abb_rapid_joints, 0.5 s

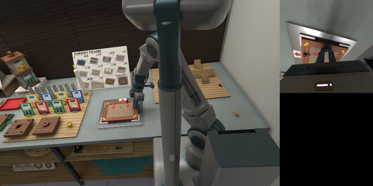R joints -48 27 -15 116 36 40 74, 396 322 50, -11 26 -96, -92 -39 0, 12. Torso joints 445. Base. Camera -361 178 768, 77 10 -63, 3 -99 -13
MoveAbsJ [-48.2,27.2,-14.6,115.7,36.4,40.4,73.5], vmax, fine, tool0;
g_MoveTo 12.4;
Set_torso [444.5];
Set_base [0.0,0.0,0.0];

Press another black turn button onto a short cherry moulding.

MoveAbsJ [-47.8,28.0,-14.1,115.8,37.1,39.6,72.6], vmax, fine, tool0;
g_MoveTo 0.4;
